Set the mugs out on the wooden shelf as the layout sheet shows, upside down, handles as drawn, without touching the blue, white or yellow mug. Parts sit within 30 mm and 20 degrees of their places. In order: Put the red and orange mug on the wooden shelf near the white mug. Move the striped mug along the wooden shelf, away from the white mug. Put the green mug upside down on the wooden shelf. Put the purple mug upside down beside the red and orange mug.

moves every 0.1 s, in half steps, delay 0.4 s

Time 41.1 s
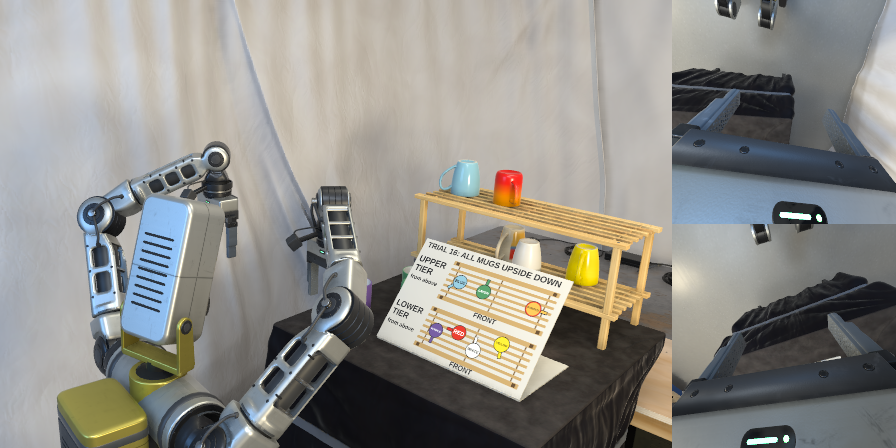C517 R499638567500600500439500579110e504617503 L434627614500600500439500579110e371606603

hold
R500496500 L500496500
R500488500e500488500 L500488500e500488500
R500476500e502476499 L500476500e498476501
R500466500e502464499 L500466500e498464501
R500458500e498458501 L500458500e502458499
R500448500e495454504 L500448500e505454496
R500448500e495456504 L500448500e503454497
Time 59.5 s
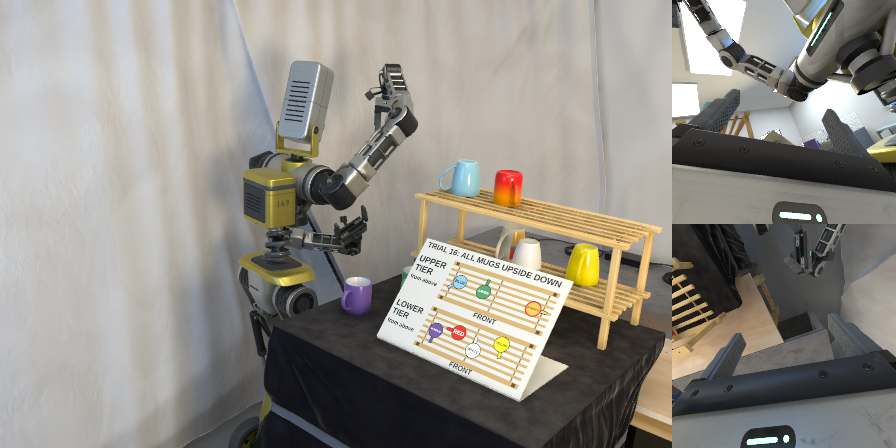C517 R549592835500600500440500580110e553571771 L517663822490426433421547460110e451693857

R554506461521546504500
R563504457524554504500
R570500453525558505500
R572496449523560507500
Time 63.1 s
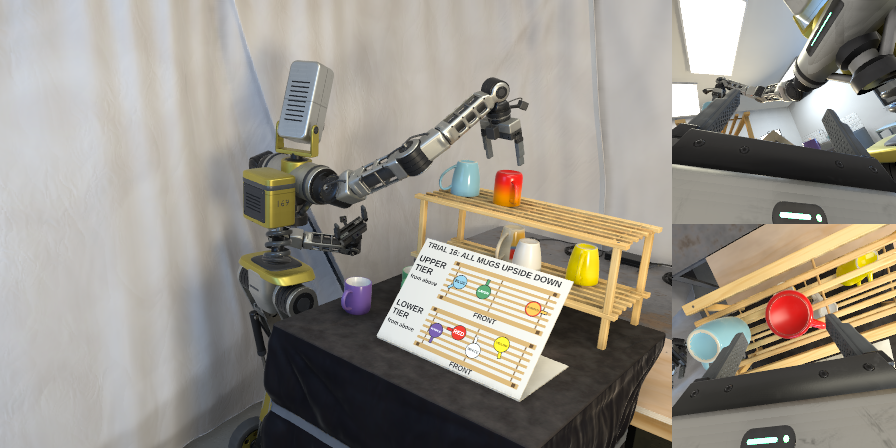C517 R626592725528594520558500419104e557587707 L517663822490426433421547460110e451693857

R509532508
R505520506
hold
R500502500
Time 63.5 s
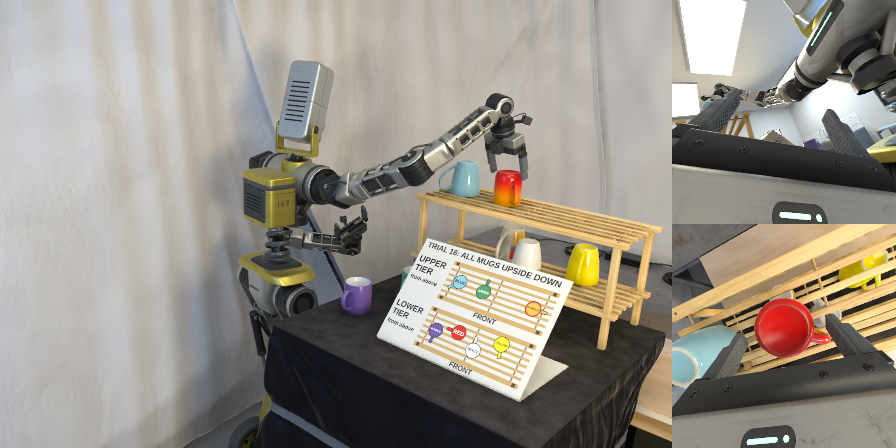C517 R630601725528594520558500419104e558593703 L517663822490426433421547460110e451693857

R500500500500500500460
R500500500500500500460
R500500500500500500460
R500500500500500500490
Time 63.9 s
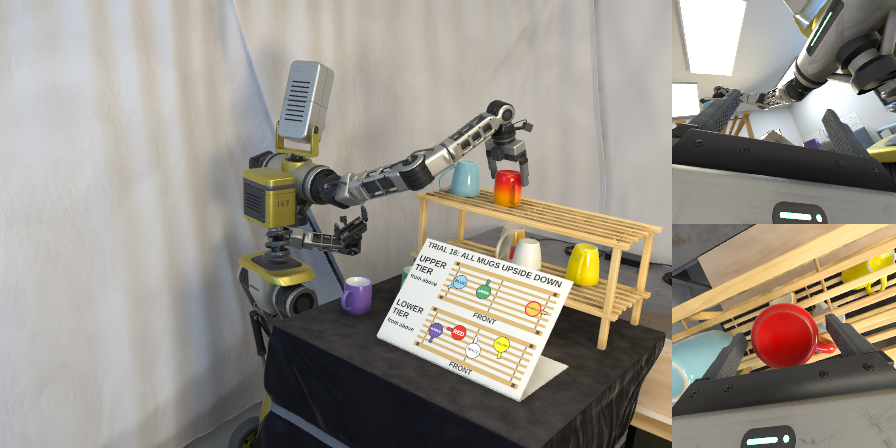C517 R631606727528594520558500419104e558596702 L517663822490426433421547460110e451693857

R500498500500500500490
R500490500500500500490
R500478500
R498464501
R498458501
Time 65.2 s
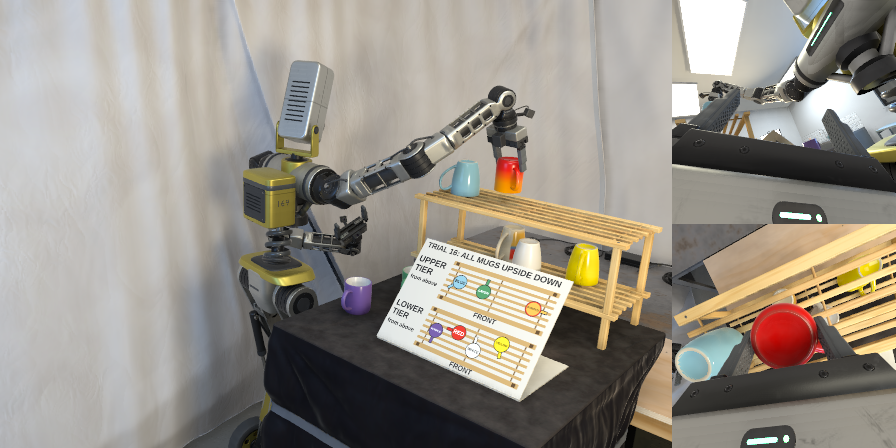C517 R631596726528594520558500419076e559588708 L517663822490426433421547460110e451693857

L493436504533484468500
L493430504538482461500
L494426502540478457500
L498428501539476456500
L500432500537476454500
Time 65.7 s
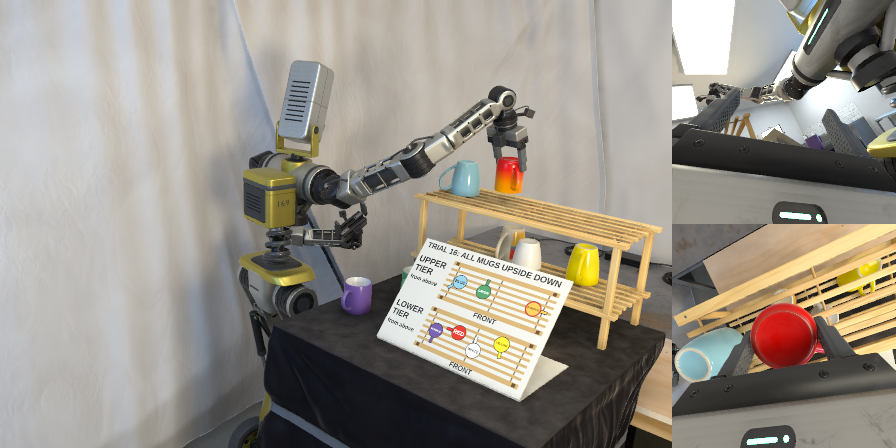C517 R631596726528594520558500419076e559588708 L516658822487433427427557461110e451692860

L502436499534476454500
L503438497532474453500
L504438499532472453500
L506438501530470452500
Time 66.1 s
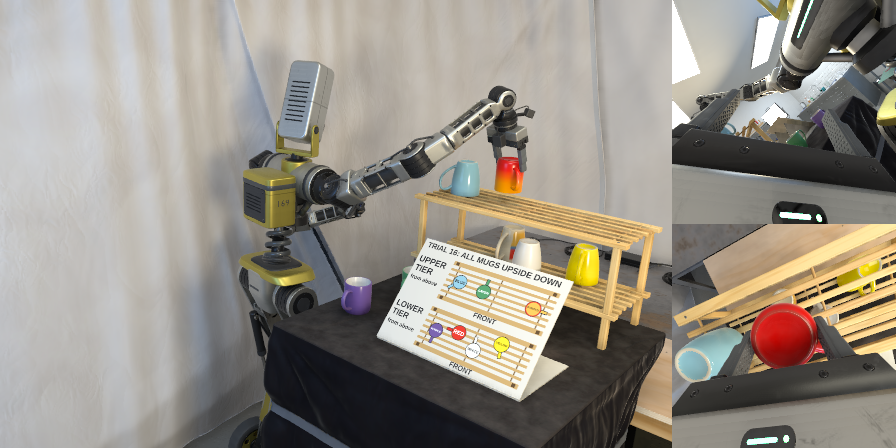C517 R631596726528594520558500419076e559588708 L515643823484462409455585473110e456686871

L507438502528470452500
L504438505529470453500
L502438506529468453500
L499440506529468456500
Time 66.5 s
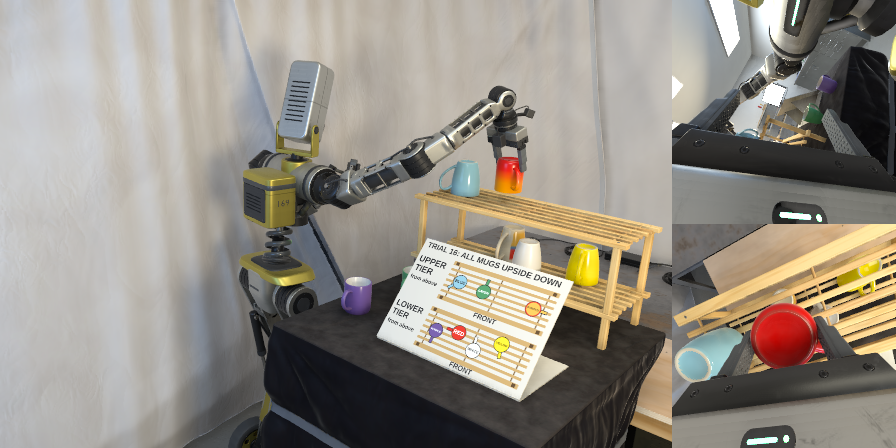C517 R631596726528594520558500419076e559588708 L516629822494491401492599492110e462678880

L496442508527472460500
L496452508522476467500
L498468507515484477500
L498484504507492489500
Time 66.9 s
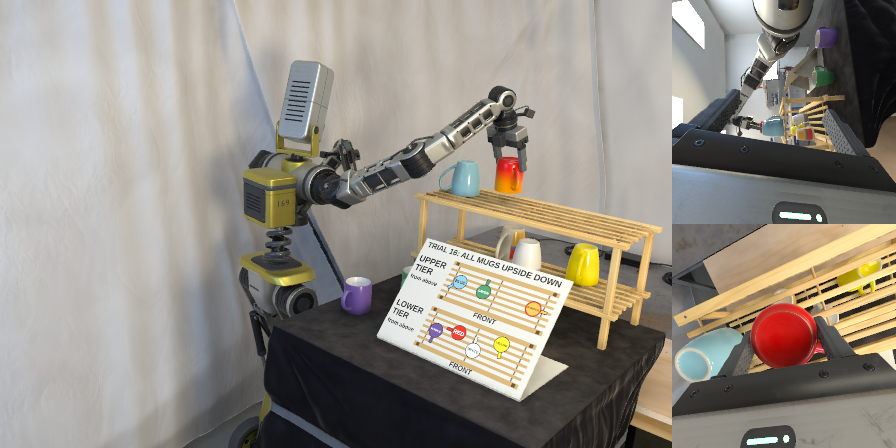C517 R631596726528594520558500419076e559588708 L517616823518511402527595516110e466668888

L498494501502498496500
hold
L500500500
hold
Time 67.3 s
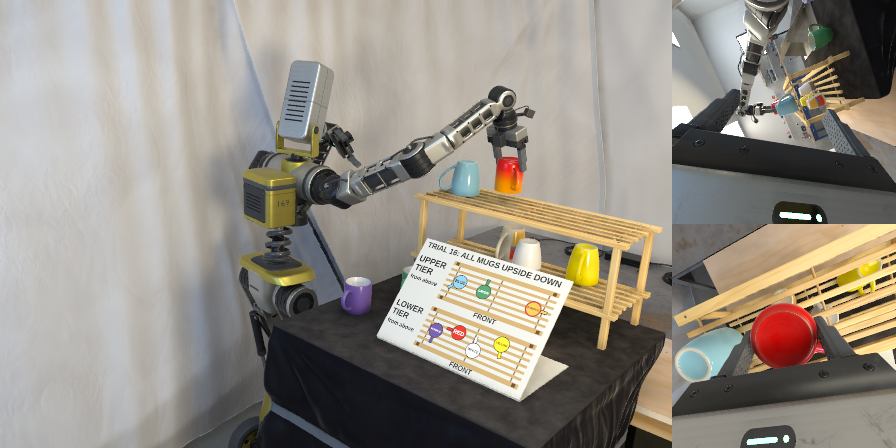C517 R631596726528594520558500419076e559588708 L517606824539520410545581537110e467658895

B500500496
B500500490
B500500482
B500500475
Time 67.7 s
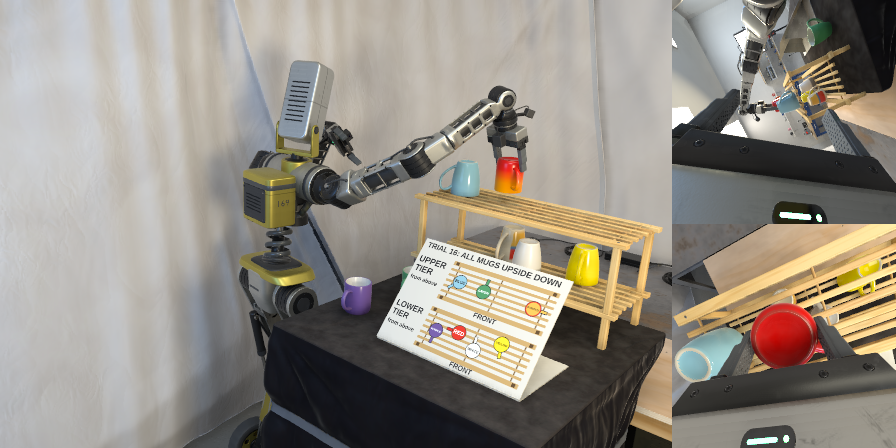C517 R631596726528594520558500419076e559588708 L517605825540520410546580538110e467657895

R497498497 B500500467
B500500460
B500500454
B500500448
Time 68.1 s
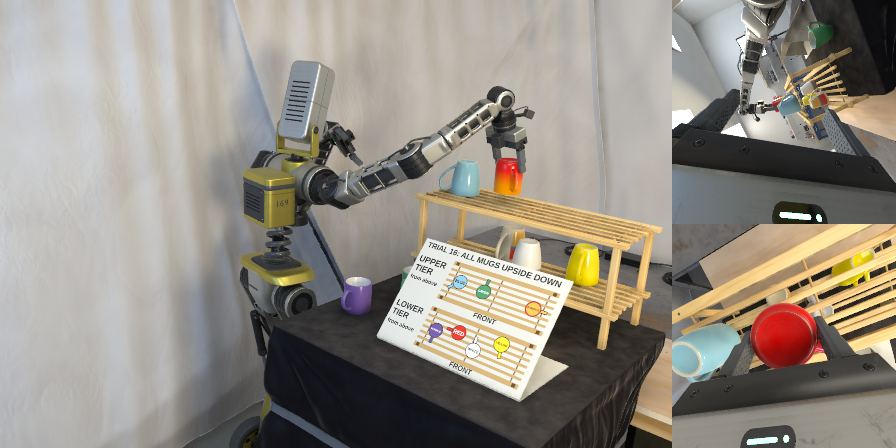C517 R629596720528594519555500417076e557588706 L518605822536520409547580536110e470657895

L500500500 B500500442
R499498498 B500500437
R499498498500502500500 B500500433
B500500428
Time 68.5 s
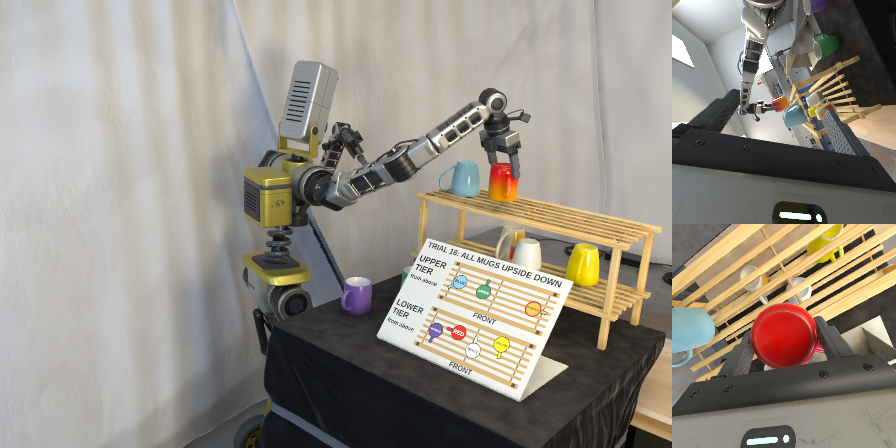C517 R619596699531594515544500410076e547589695 L523605815524520405552580530110e483657893

R497498500 B500500424
L499500498 B500500421
B500500419
B500500418
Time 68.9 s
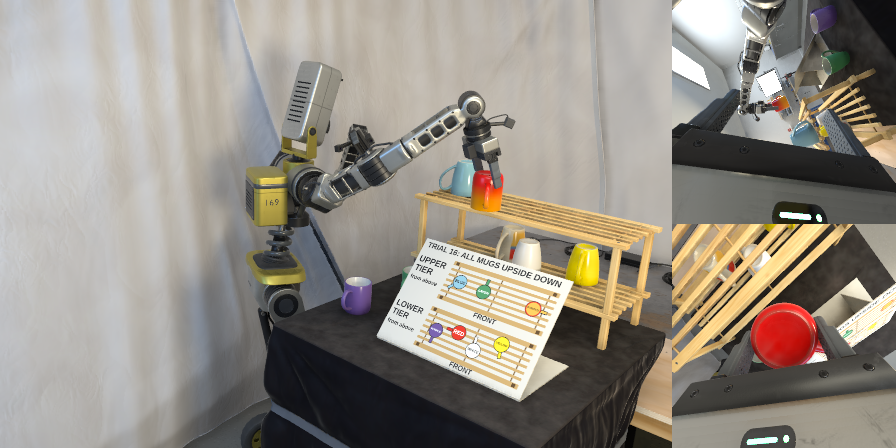C517 R600596670533594509525500403076e529589680 L528605802506520402556580520110e503657887

B500500417
B500500416
B500500416
B500500417
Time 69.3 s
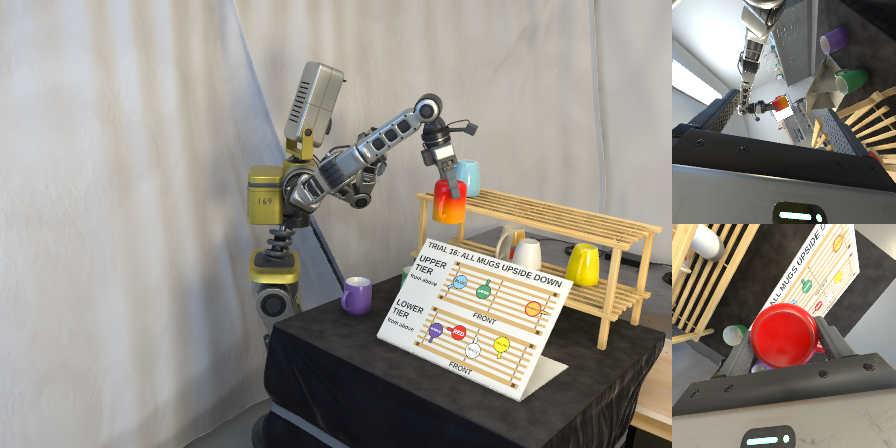C517 R569596640534594501502500400076e503589667 L530605786482520404559580506110e526657874

B500500419
B500500421
B500500424
B500500428
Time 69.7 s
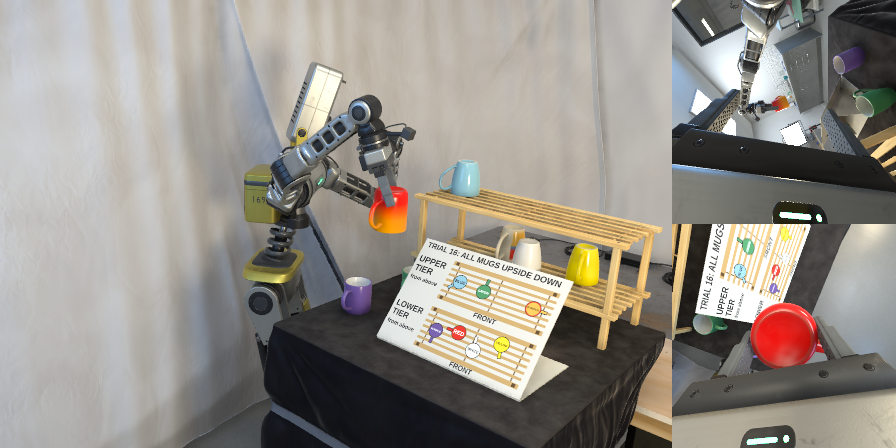C517 R529596618534594492476500403076e472589661 L529605769458520411559580490110e547657855

B500500432
B500500437
B500500442
R501498502 B500500448
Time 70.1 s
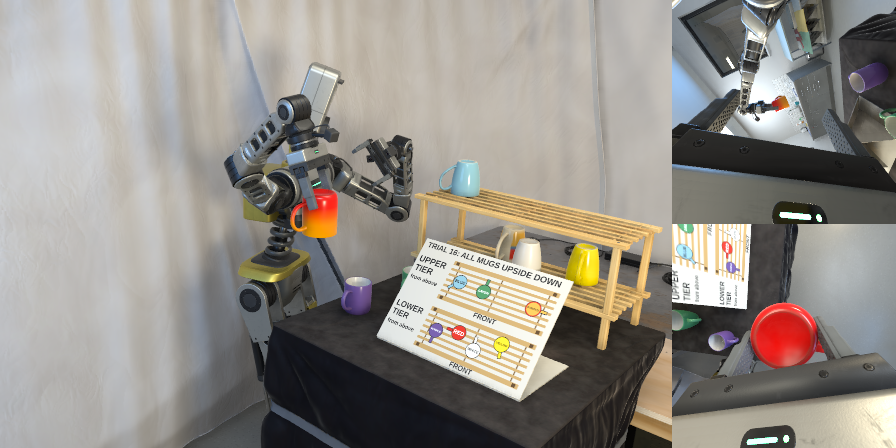C517 R489596607531594485454500411076e443589662 L523605753439520423555580477110e562657833

L501500502 B500500454
B500500461
R503496500 B500500468
L501500502 B500500474
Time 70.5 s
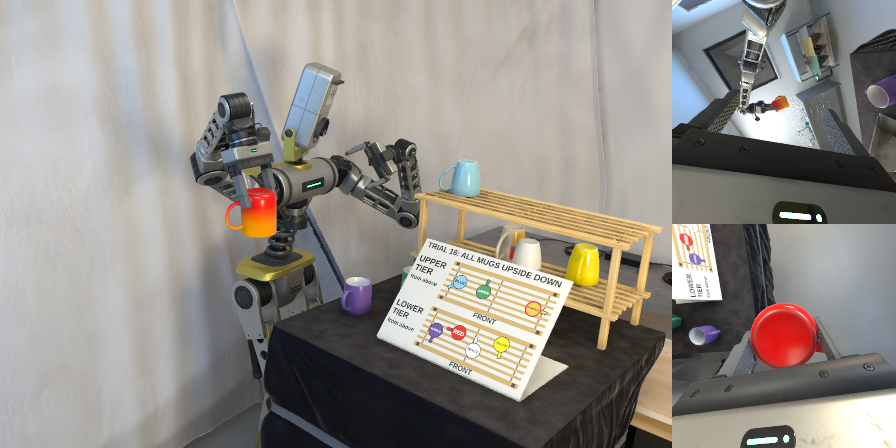C517 R455596605527594479439500421076e420589668 L517605742426520436550580467110e569657812

B500500481
R501498502 B500500489
R504498502 L501500502
hold
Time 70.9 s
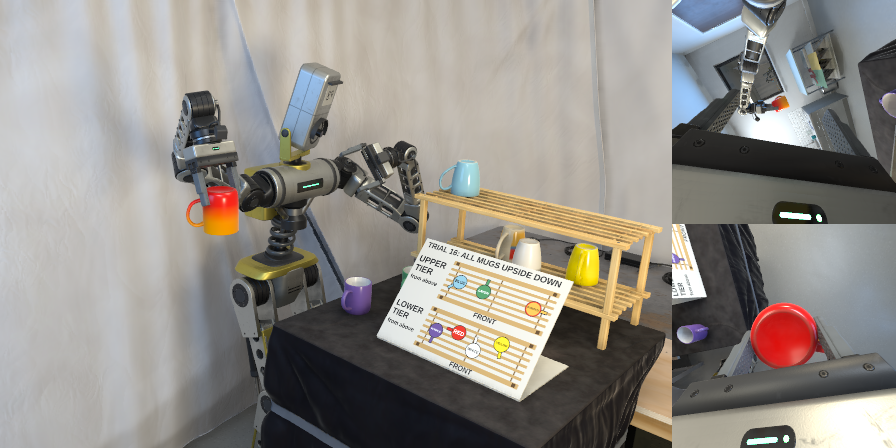C517 R436596607525594476430500428076e406589674 L512605737419520445546580462110e572657799

R501498502
hold
R498498501500498500500
hold
